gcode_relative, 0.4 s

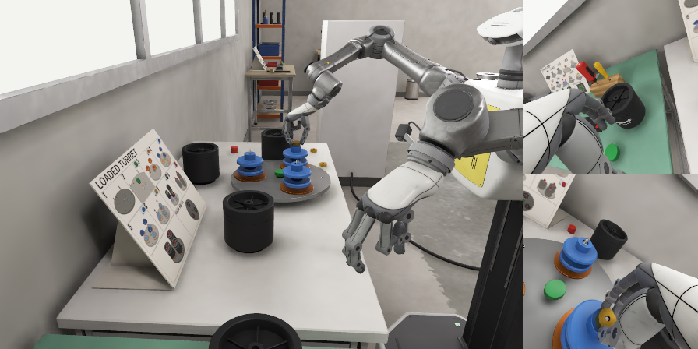R 604 -303 152, -1 1 -100, 99 -15 -1, 22, tips 15 31 134, 27 69 135, 7 69 135, -11 44 64. L 502 549 235, 0 0 -100, -84 -54 0, 71, tips 12 -8 134, 26 -94 135, 7 -94 136, -11 -44 71. Base. Camera 651 1054 568, 6 -92 -38, -100 -6 0

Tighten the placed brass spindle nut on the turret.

T1 G91 G1 X0.8 Y-0.6 Z0.0 A-0.2 B-0.2 C-44.6 S7.6
T1 M100 (thumb) -0.1 -0.4 0.1
T1 M100 (middle) -0.1 0.9 0.3
T1 M100 (ring) 0.0 1.7 -1.8
T2 G91 G1 X-0.1 Y0.8 Z-0.4 A0.0 B0.0 C0.0 S70.9
